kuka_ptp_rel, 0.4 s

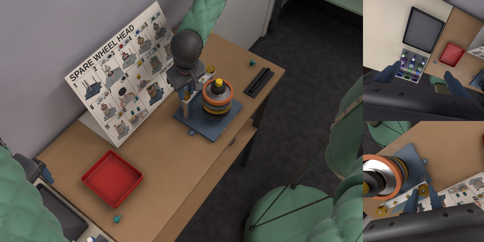R joints 91 24 -103 115 -95 78 -63, 611 64 1009, 0 0 -100, 43 90 0, 27. L joints -30 117 19 101 111 -72 20, 709 593 1185, 0 0 -100, 0 -100 0, 110. Torso joints 779. Camera 298 659 1903, 26 -47 -84, -88 -47 -1

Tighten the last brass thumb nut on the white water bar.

R: PTP_REL {A1 -1.14, A2 0.04, A3 1.16, A4 -0.14, A5 -0.68, A6 1.30, A7 46.76}
R: GRIP(0.0)
L: PTP_REL {A1 -0.08, A2 -0.03, A3 0.00, A4 -0.07, A5 0.00, A6 0.04, A7 -0.07}
